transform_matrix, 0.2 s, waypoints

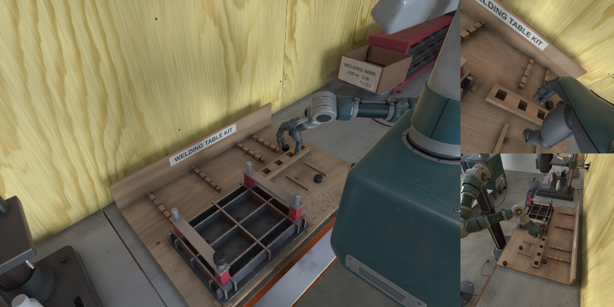R 462 -304 146, -1 0 -100, 98 -17 -1, 53, tips 15 13 124, 24 81 125, 6 81 126, -10 40 66, -22 39 59. Base. Camera 25 371 749, 58 -53 -62, -70 -71 -6
matrix: 0.175 0.985 -0.008 0.462 0.985 -0.175 0.004 -0.304 0.002 -0.008 -1.000 0.146; gripper: 0.053; thumb: 0.015 0.013 0.124; index: 0.024 0.081 0.125; middle: 0.006 0.081 0.126; ring: -0.010 0.040 0.066; little: -0.022 0.039 0.059
base: 0.000 0.000 0.000

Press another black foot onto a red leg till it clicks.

matrix: 0.318 0.948 -0.007 0.478 0.948 -0.318 -0.003 -0.325 -0.005 -0.006 -1.000 0.135; gripper: 0.056; thumb: 0.015 0.011 0.124; index: 0.024 0.082 0.125; middle: 0.006 0.082 0.126; ring: -0.010 0.040 0.065; little: -0.021 0.039 0.059
